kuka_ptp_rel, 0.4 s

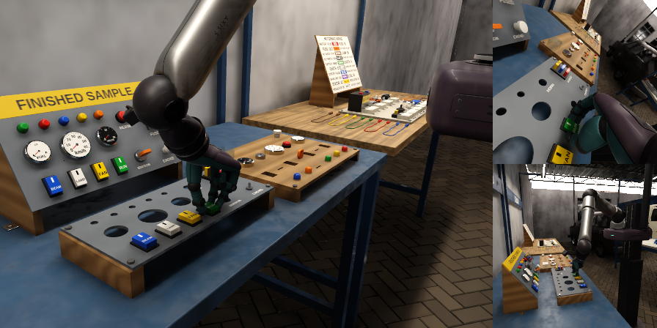R joints -24 71 20 81 127 -71 -17, 473 191 30, 0 -3 -100, -2 -100 3, 19, tips 15 28 124, 24 62 126, 6 62 124, -10 43 56, -22 41 51. Torso joints 866. Base. Camera 58 682 335, 53 -78 -33, -82 -57 4

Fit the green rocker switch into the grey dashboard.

PTP_REL {A1 2.37, A2 -5.53, A3 0.35, A4 5.84, A5 -0.69, A6 0.59, A7 -1.18}
GRIP(27.9)
SET_thumb({thumb_x -0.1, thumb_y -2.2, thumb_z 0.1})
SET_index({index_x 0.1, index_y 5.5, index_z -0.6})
SET_middle({middle_x 0.1, middle_y 4.5, middle_z 0.2})
SET_ring({ring_x 0.4, ring_y -2.0, ring_z 5.1})
SET_little({little_x -0.3, little_y -1.8, little_z 3.3})
